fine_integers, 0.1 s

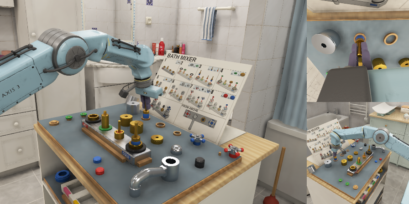R 775 146 876, 20 4 -98, 18 -98 0, 8. Base. Camera 188 -541 1179, 64 70 -30, 75 -66 4
77548,14603,87561,-30938,-2747,-3223,761,0,0,0

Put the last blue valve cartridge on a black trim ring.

77549,14603,88260,-30939,-2758,-3220,30,-26,1,0
